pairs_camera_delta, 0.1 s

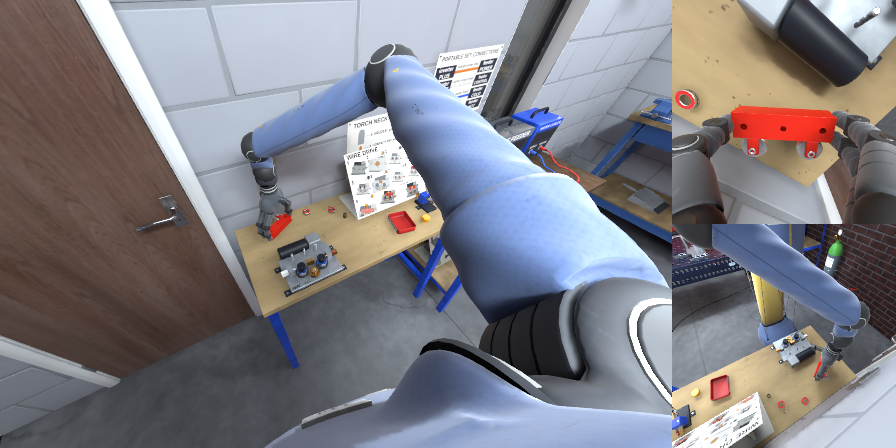R -241 0 1005, 0 69 73, -49 63 -60, 124, tips 0 -74 178, 15 72 178, -15 72 178. Base. Camera 809, 0 -69 -72

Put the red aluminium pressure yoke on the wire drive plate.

position x=+16 y=+1 z=-20 rotation rx=-0.1 ry=-13.2 rz=-13.7 grip=-15 thumb thumb_x=+0 thumb_y=+31 thumb_z=+1 index index_x=+0 index_y=-25 index_z=+1 middle middle_x=+0 middle_y=-27 middle_z=+1 | base forward=+0 left=+0 turn_left=+0.0
